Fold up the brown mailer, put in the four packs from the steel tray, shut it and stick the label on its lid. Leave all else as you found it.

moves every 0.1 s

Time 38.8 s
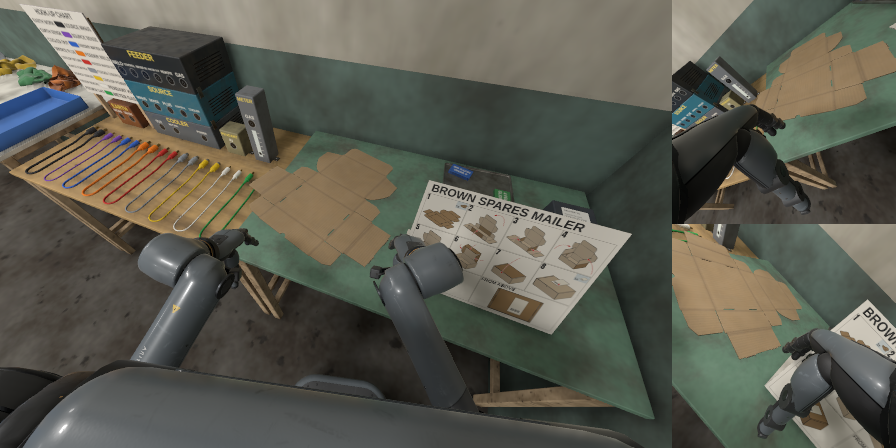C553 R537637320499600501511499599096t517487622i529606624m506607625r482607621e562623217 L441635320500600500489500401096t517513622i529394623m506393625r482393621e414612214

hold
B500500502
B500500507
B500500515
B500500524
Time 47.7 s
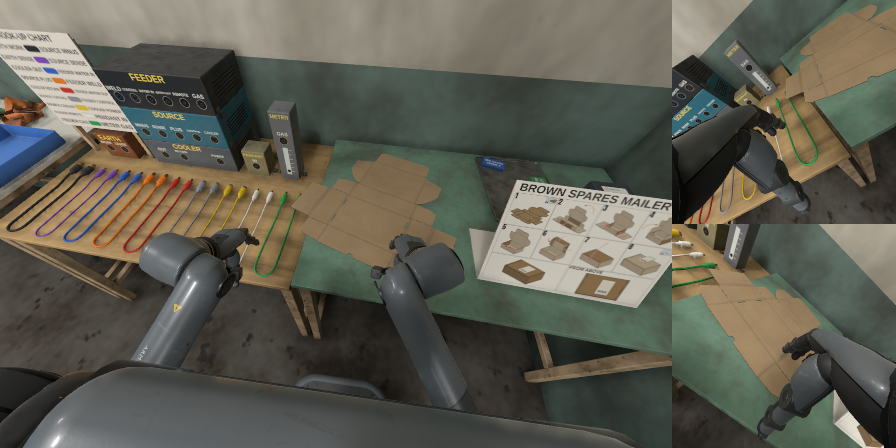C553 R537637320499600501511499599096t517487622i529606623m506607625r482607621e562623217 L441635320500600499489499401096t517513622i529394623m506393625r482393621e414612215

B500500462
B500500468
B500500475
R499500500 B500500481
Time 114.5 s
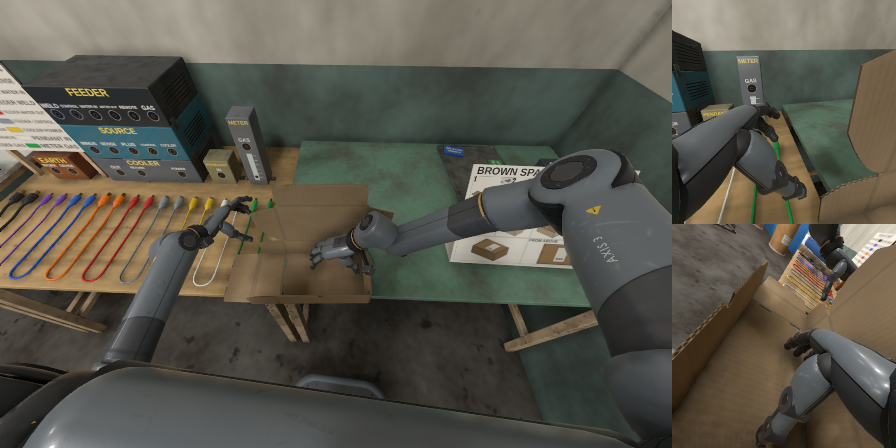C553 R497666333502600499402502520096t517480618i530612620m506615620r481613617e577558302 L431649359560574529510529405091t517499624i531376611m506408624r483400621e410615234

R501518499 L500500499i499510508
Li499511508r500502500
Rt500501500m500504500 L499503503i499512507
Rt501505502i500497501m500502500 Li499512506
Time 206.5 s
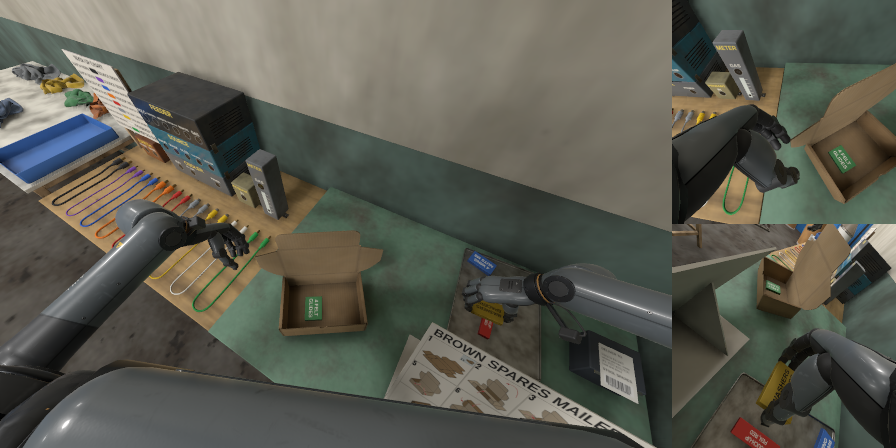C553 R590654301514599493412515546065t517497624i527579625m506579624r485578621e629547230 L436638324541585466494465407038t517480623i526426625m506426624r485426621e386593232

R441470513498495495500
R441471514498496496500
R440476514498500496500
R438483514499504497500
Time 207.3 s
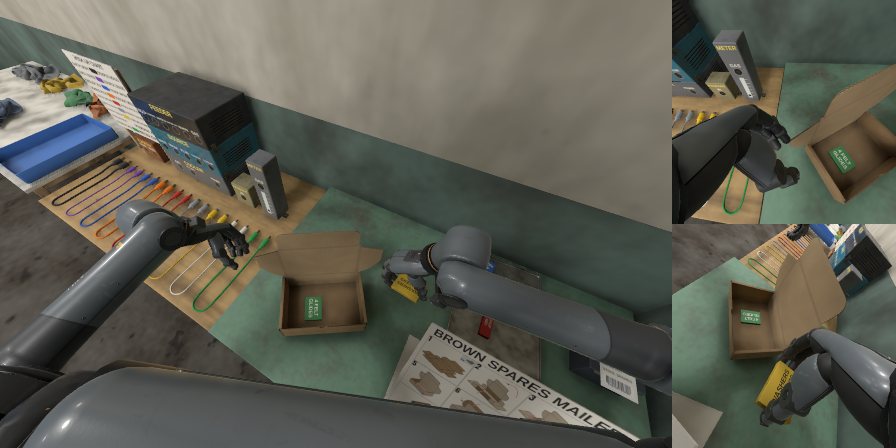C553 R538645310518598489425521563065t518497624i527579625m506579624r485577621e619583246 L436638324541585466494465407038t517480623i526426625m506426624r485426621e386593232

R450529505507527505500
R451530504507527505500t500517501r500497500
R452530504506527504500
R451531504506527504500e445543493
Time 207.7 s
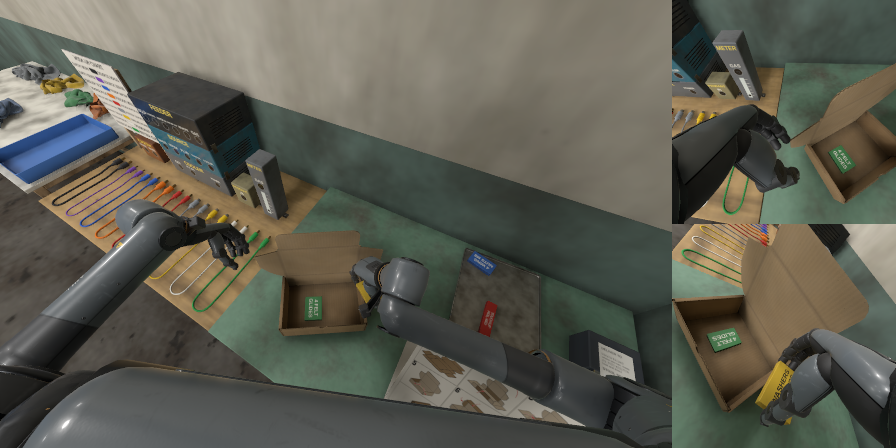C553 R516657313507599493456510589065t518497624i526579625m506578624r485577621e599608245 L436638324541585466494465407038t517480623i526426625m506426624r485426621e386593232

R452535503506527504500e443535492
R455541503506525504500e443528491
R468551501505518503500e455519492
R482560499503510502500e470511495
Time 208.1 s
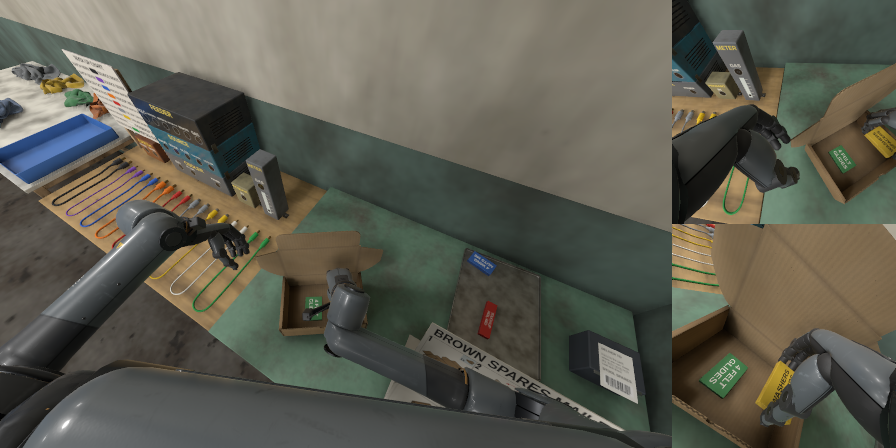C553 R498674315500600499489501599065t517497624i526579625m506578624r485577621e577620242 L436638324541585466494465407038t517480623i526426625m506426624r485426621e387593232

R494558498e481505498
R501550498e488502500
R503537498500500500500e492502500 L501500500
R503526498t499513502i500492499m500496500
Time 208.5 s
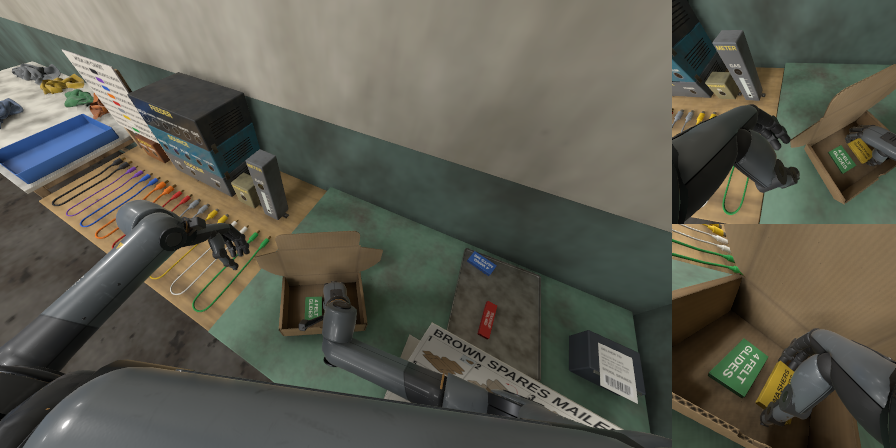C553 R495694315499600501493499600065t517497624i526579625m506578624r485577621e570622242 L436638324541585466494465407038t517480623i526426625m506426624r485426621e386593232

R502513498t500504501i500497500m500499500r500499500
Rt500499500i500501500m500501500r500501500
Ri500502500m500502500r500502500
Rt500499500i500502500m500502500r500502500
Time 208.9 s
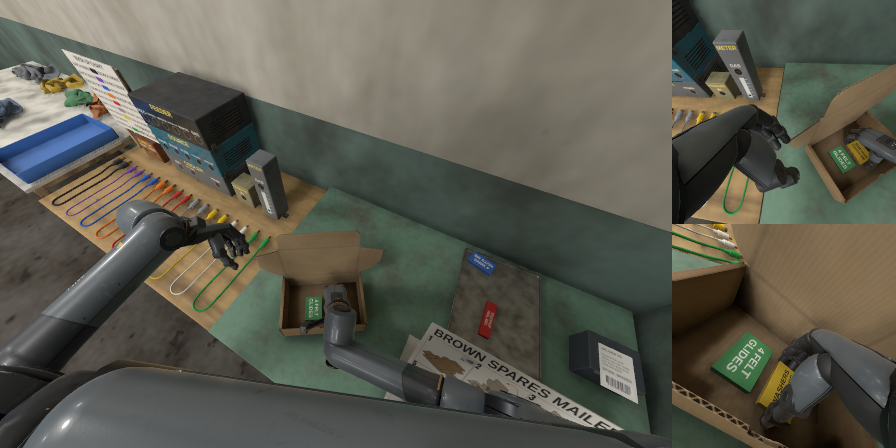C553 R496697315499600500493499600069t517495624i527581625m506580625r485578621e569622242 L436638324541585466494465407038t517480623i526426625m506426624r485426621e386593232

Rt500498500i500502500m500503500r500503500
Rt500495499i501507500m500507500r499507500
Rt500493498i501515500m500515500r499515500
Rt500496499i501514500m500516500r499516499
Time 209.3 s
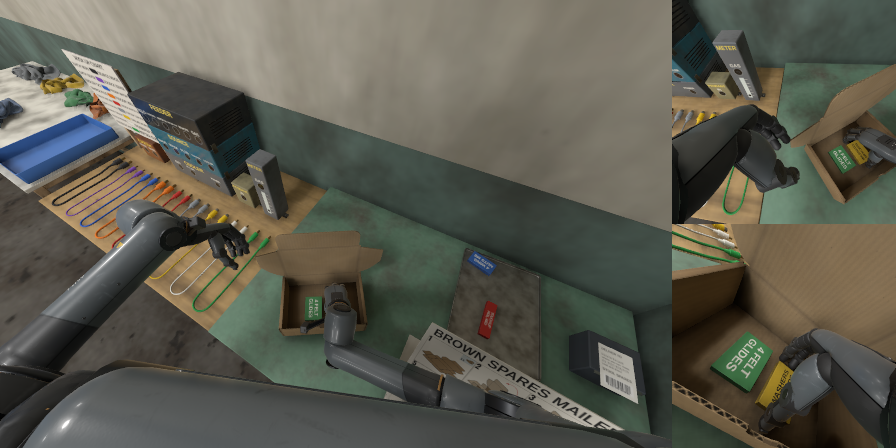C553 R496697315499600500493500600082t517490623i527589625m506588625r484587622e569622242 L436638324541585466494465407038t517480623i526426625m506426624r485426621e386593232

Rt500499500i501510500r499512499
R501501500t500502501
Rt500503501
Rt500503501
Rt500504501
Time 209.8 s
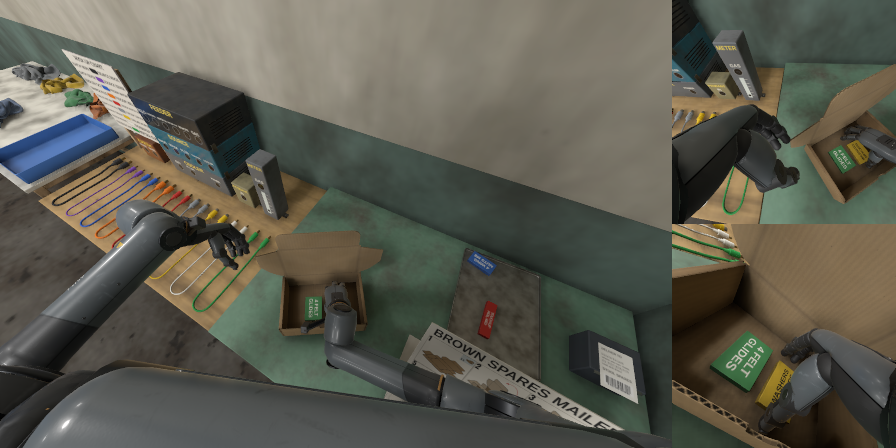C553 R496697315499600500493500600091t517491623i528599625m506599625r483598621e569622242 L436638324541585466494465407038t517480623i526426625m506426624r485426621e386593232

hold
R500489500
R500469500
R502451500499501500500e513497498
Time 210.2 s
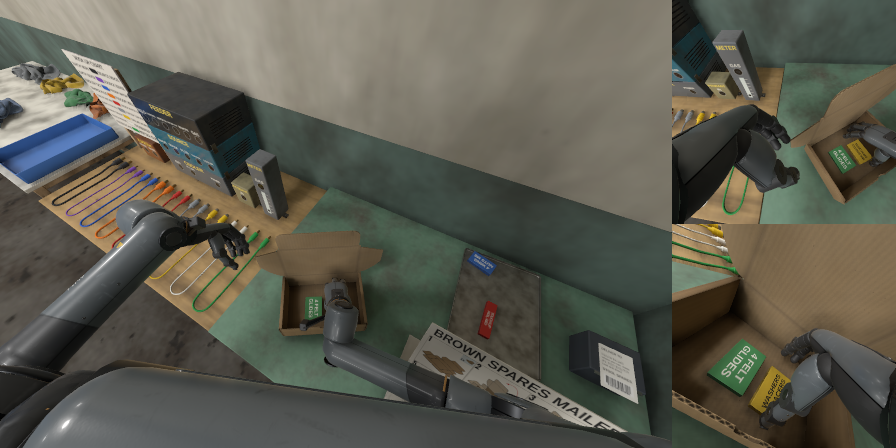C553 R496688315499600500493500600088t517494624i528599625m506599625r483598621e571622241 L436638324541585466494465407038t517480623i526426625m506426624r485426621e386593232

R505440500499502500500e514497499
R519441501500507499500t500505500i500496500m500495500r501494500e515497494
R539452501500515499500t500510500i499490500e517497486
R555464501499521500500m500495500r501494500e518496480
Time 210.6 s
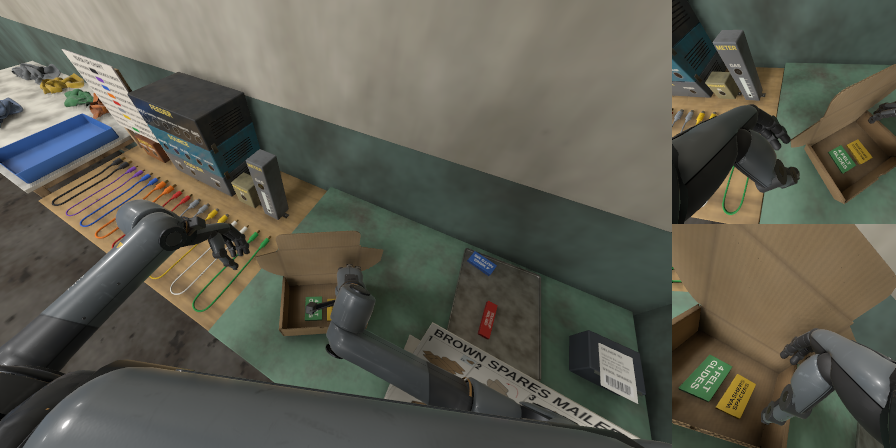C553 R508665315499600500509500600075t517501624i528592625m506595625r483593621e578620237 L436638324541585466494465407038t517480623i526426625m506426624r485426621e386593232

R563472501499524500500t500502499i500498499m500495500r500496500e518495478
R565475501499525499500m500499500e516495479
R565476501499526499500t500504500i500498500m500498500e513495481
R566478503499525499500t500502500i500498500m500498500e512494484
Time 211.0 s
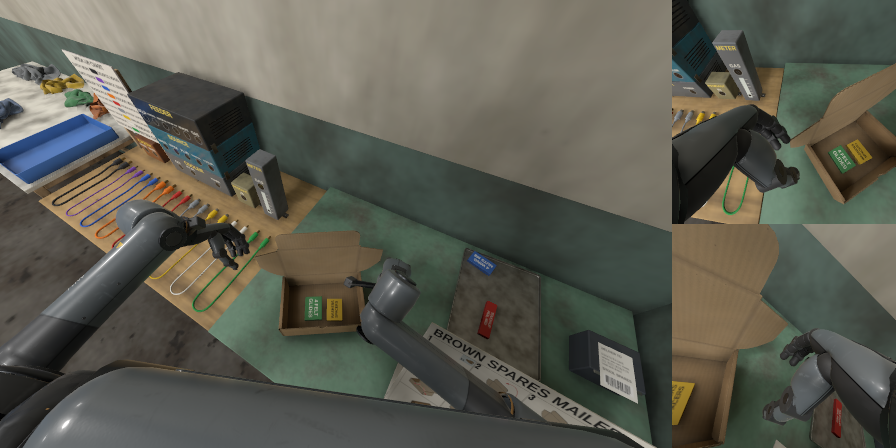C553 R536654316498600499545502590070t517504624i527590625m506592625r484590621e585618228 L436638324541585466494465407038t517480623i526426625m506426624r485426621e386593232

R566483506500522499500t500506500i500496500e512494488
R567490511500519499500t500499500i500499500m500498500e513493492
R566500517499515499500i500501500e514492497
R564509523500510499500e515491502
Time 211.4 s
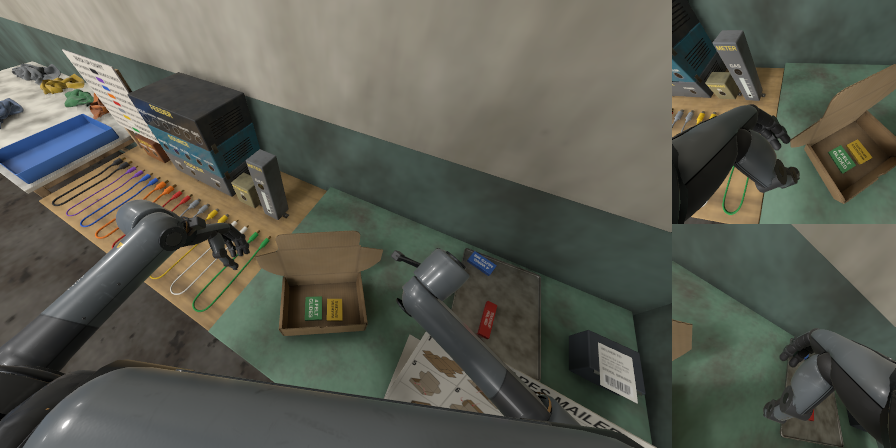C553 R564652322498600499566502575068t517505624i527589625m506589625r484590621e591615224 L436638324541585466494465406038t517480623i526426625m506426624r485426621e386593232

R562516527500505499500i500501500e516491506
R560520529500502499500e515491510
R559521530501502499500e513492513
R559522530501502499500e511492517
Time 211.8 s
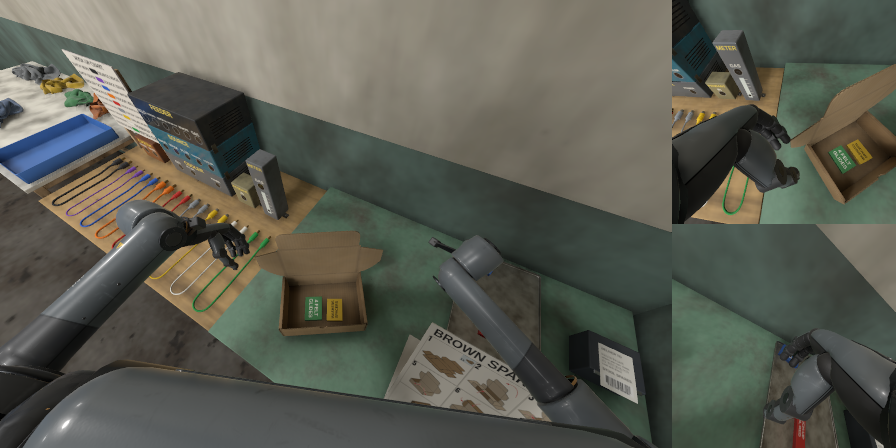C553 R590660335499600499569502573069t517504624i527589625m506589625r484590621e598611228 L436638324541585466494465406038t517480623i526426625m506426624r485426621e386593232

R560521530501502499500e510492520
R560521529501502499500e508493523
R559521529501502499500e505493527
R557523529501502499500e502493532
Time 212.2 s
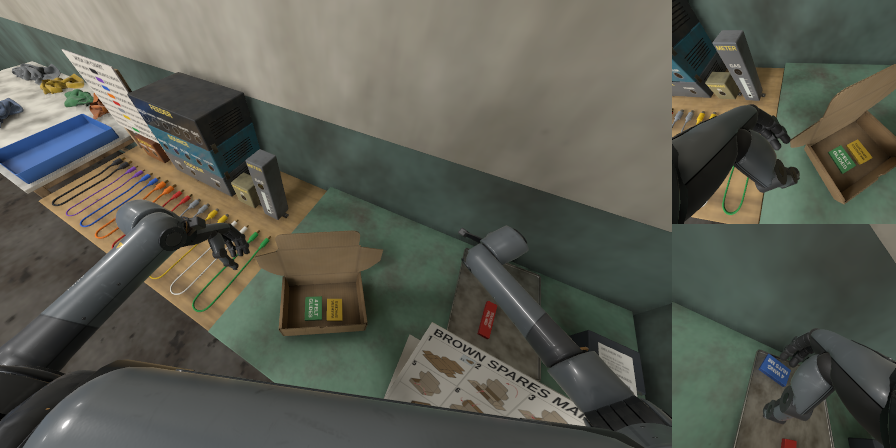C553 R616670348499600499571501571069t517504624i527589625m506589625r484590621e601608239 L436638324541585466494465406038t517480623i526426625m506426624r485426621e386593232

R556527528
R542531522501501499500
R521534512
R506528503
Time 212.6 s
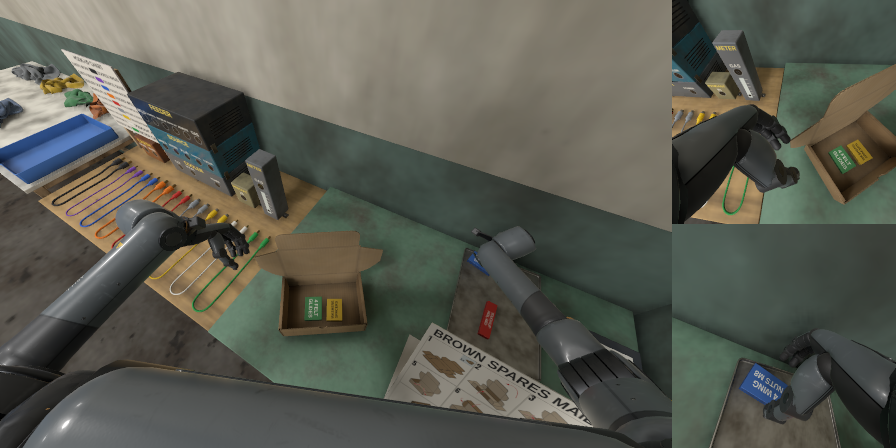C553 R630683356499600499572501569069t517504624i527589625m506589625r484590621e598606253 L436638324541585466494465407038t517480623i526426625m506426624r485426621e386593232

hold
R499503499
hold
hold
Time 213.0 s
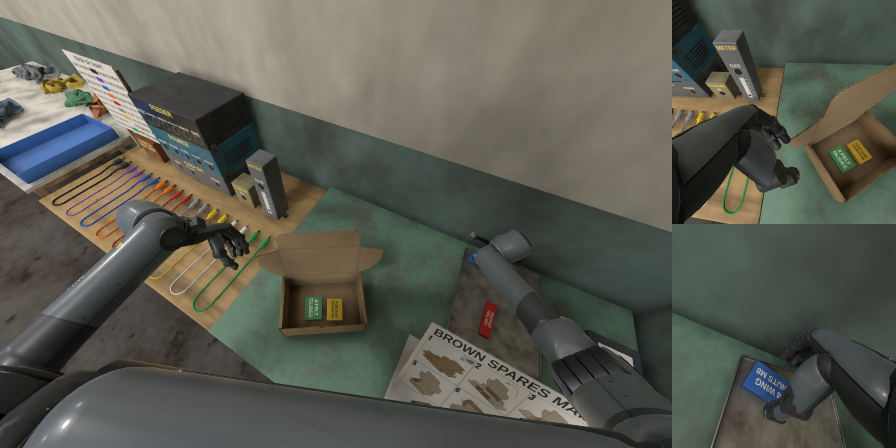C553 R631685356500600500572500570069t517504624i527589625m506589625r484590621e596606255 L436638324541585466494465407038t517480623i526426625m506426624r485426621e386593232

hold
R499500501
R499500501
hold
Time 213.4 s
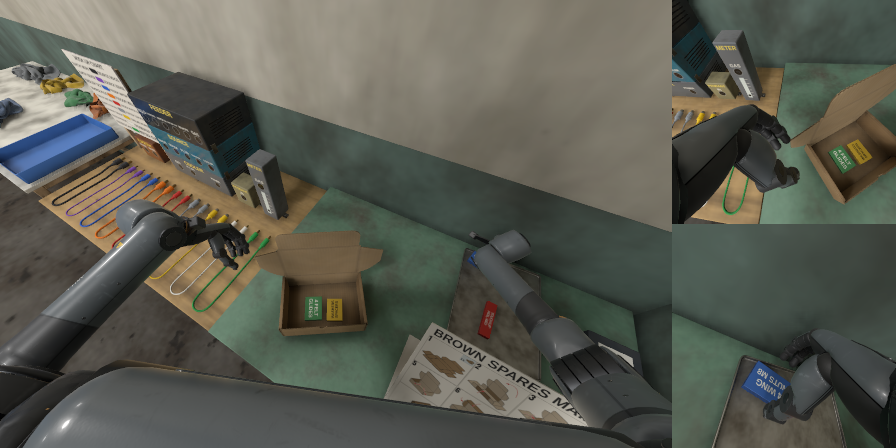C553 R631685356500600500572500570069t517504624i527589625m506589625r484590621e596606255 L436638324541585466494465407038t517480623i526426625m506426624r485426621e386593232

hold
R500513502500501500500
R500525504
R500525503
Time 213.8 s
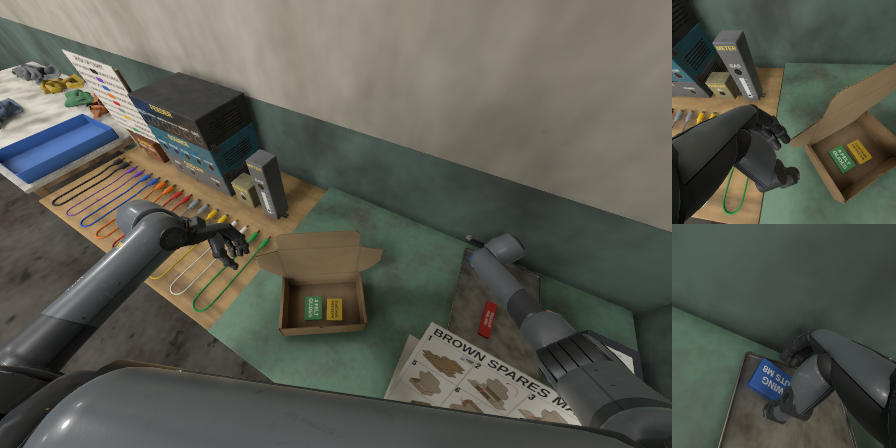C553 R630692357500600500572500569069t517504624i527589625m506589625r484590621e593607260 L436638324541585466494465406038t517480623i526426625m506426624r485426621e386593232

R500517501
R500508499
R500502498
R499501497
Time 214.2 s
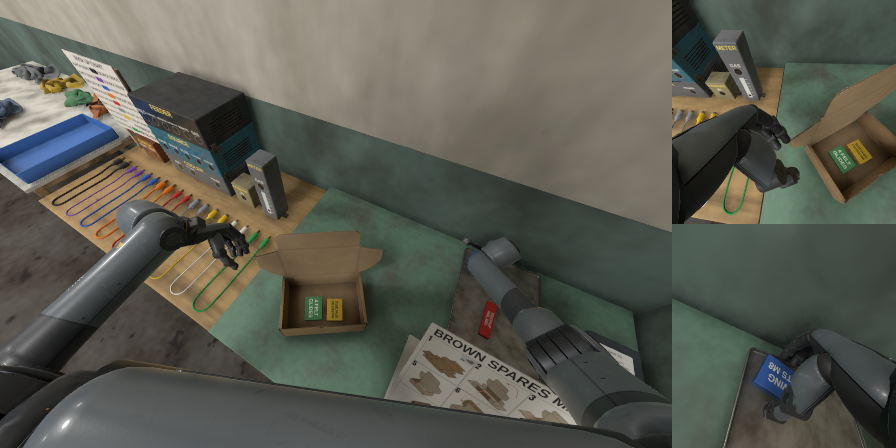C553 R630695357500600500572500569069t517504624i528591625m506589625r484590621e590607263 L436638324541585466494465407038t517480623i526426625m506426624r485426621e386593232

R497502496
R496503495500501500500i500497500
R495505495
R494505494i499494501
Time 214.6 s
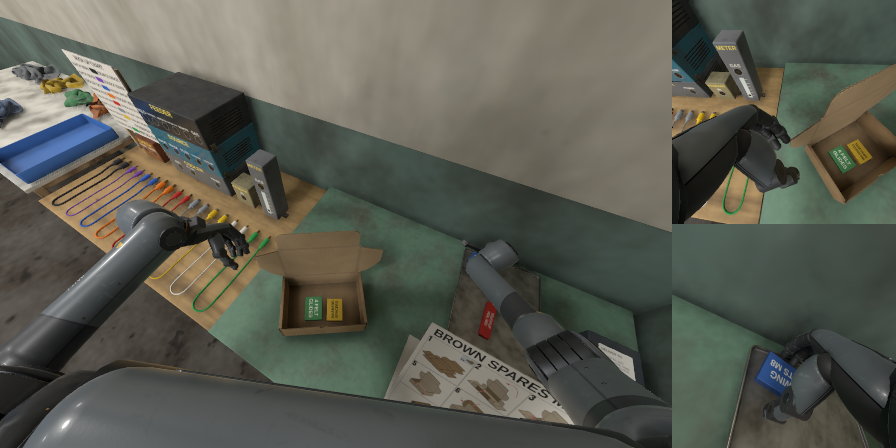C553 R629696356501600501573499568071t517504624i528595624m506589625r484590621e590608261 L436638324541585466494465407038t517480623i526426625m506426624r485426621e386593232

R494506493i499492501
R496508494i499490501
R497510495t500503500i499495501m500497500r500497500
R497510496t500505500i500496501m500495500r501494500
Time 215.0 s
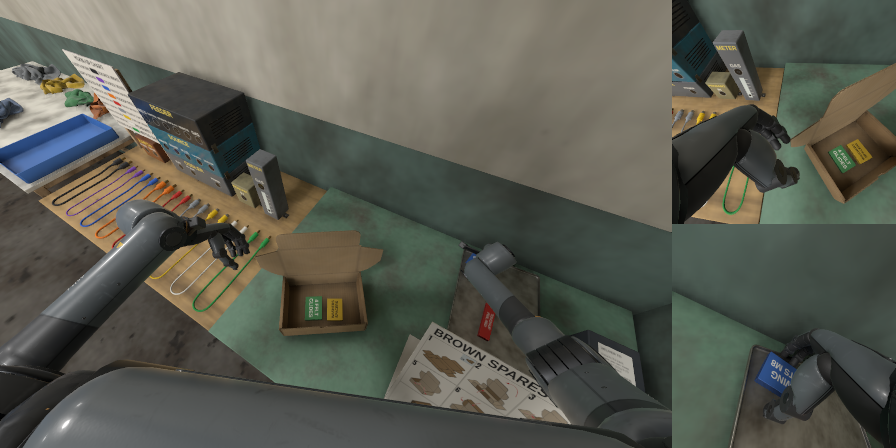C553 R628696355501600502573498568070t517505624i528596624m506588625r484588621e590609259 L436638325541585466494465406038t517480623i526426625m506426624r485426621e387593233

Ri500497501m500501500
Rt500504500m500502500r500495500
R499509498t500504500i500496501r500495500
Rt500504500i500496501r500495500
